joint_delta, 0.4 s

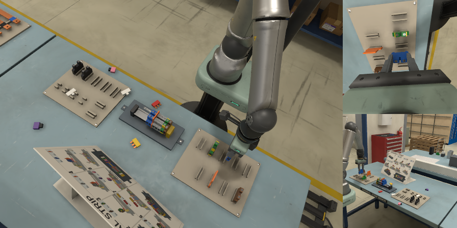R joints 6 18 36 123 -15 43 -49, 402 179 106, 0 0 -100, -100 0 0, 37. Torso joints 473. Base. Camera 816 75 840, -48 -17 -86, -51 85 12

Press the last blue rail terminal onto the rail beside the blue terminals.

R644436487531558517306490 B500500500
